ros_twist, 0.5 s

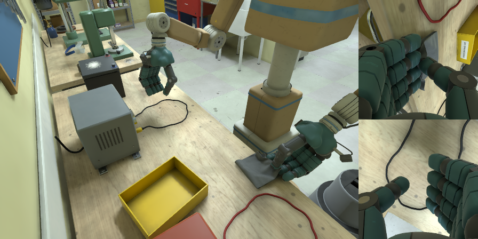R 516 -205 1041, 17 20 -96, 51 -86 -9, 30, tips 0 -29 180, 43 26 183, 14 26 183, -14 26 183, -43 26 183. L 333 310 940, 74 -15 -65, 64 -14 76, 0, tips 0 15 181, 43 -6 184, 14 -6 184, -14 -6 184, -43 -6 184. Camera 823 552 1514, -36 -69 -63, -87 50 -6

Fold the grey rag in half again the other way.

right_twist: {linear: {x: 0.000, y: 0.000, z: 0.000}, angular: {x: 0.00, y: 0.00, z: 0.00}}
right_gripper: {position: 0.030}
right_thumb: {thumb_x: 0.000, thumb_y: 0.000, thumb_z: 0.000}
right_index: {index_x: 0.000, index_y: 0.000, index_z: 0.000}
right_middle: {middle_x: 0.000, middle_y: 0.000, middle_z: 0.000}
right_ring: {ring_x: 0.000, ring_y: 0.000, ring_z: 0.000}
right_little: {little_x: 0.000, little_y: 0.000, little_z: 0.000}
left_twist: {linear: {x: -0.022, y: 0.015, z: -0.006}, angular: {x: -0.03, y: -0.10, z: -0.09}}
left_gripper: {position: 0.000}
left_thumb: {thumb_x: 0.000, thumb_y: 0.000, thumb_z: 0.000}
left_index: {index_x: 0.000, index_y: 0.000, index_z: 0.000}
left_middle: {middle_x: 0.000, middle_y: 0.000, middle_z: 0.000}
left_ring: {ring_x: 0.000, ring_y: 0.000, ring_z: 0.000}
left_little: {little_x: 0.000, little_y: 0.000, little_z: 0.000}
